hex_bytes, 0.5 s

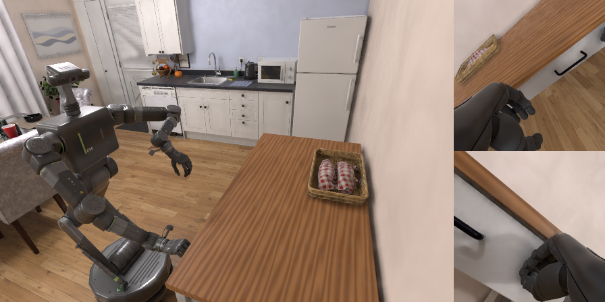R -192 913 727, 76 57 -32, 53 -82 -22, 0, tips 14 39 124, 22 48 124, 4 47 123, -12 51 122, -27 53 109. L -284 730 1107, 6 100 -3, -92 7 39, 31, tips 15 -24 124, 21 -69 126, 4 -70 125, -13 -70 122, -28 -72 109. Base. Camera 1674, -3 48 88, 100 6 0

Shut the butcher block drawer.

7F484083C800800800FFF8008008008008008008008008008008008008008008007FD8127F7800800800AE3800800800800800800800800800800800800800800800800800800
